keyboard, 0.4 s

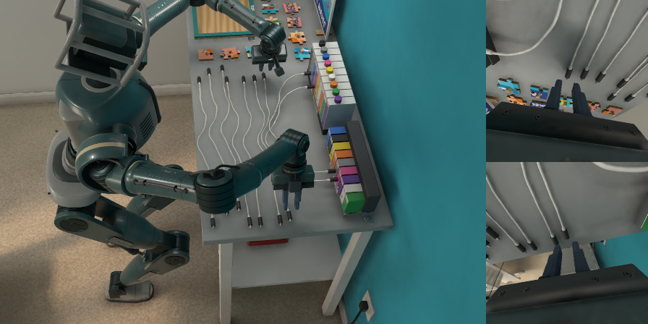R 175 1289 773, 3 94 -34, 100 0 9, 21. L 117 1288 1316, -4 94 34, -99 0 -13, 21. Base. Camera 1348, 3 81 58, 100 -3 0

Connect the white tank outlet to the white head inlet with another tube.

R> d1 f28 w4 q1 L> a2 f30 w1
